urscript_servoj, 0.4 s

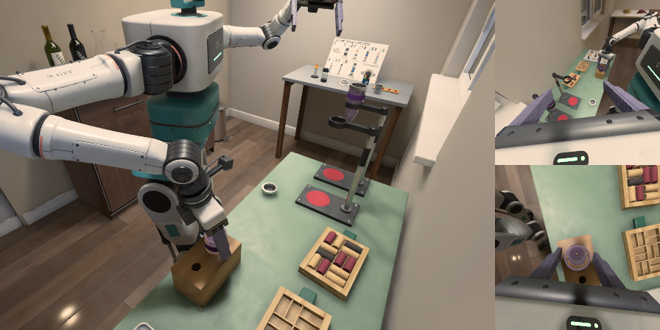R joints 87 121 -110 136 -99 61 -28, 227 -410 877, 17 16 -97, 68 -73 0, 77. L joints 80 45 -34 97 -60 91 -22, 435 109 1284, 4 -83 -56, -100 -8 4, 128. Torso joints 397. Base. Camera 329 -816 1390, -7 82 -57, 99 12 5
servoj([1.5103, 2.1130, -1.9257, 2.3757, -1.7334, 1.0636, -0.4945]) # right
rq_move(101) # right
servoj([1.4020, 0.7846, -0.5892, 1.6882, -1.0517, 1.5821, -0.3791]) # left
rq_move(0) # left
set_torso([0.397])
set_base([0.000, 0.000, 0.0000])

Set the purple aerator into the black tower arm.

rq_move(160) # right
set_base([0.000, 0.000, 0.0001])
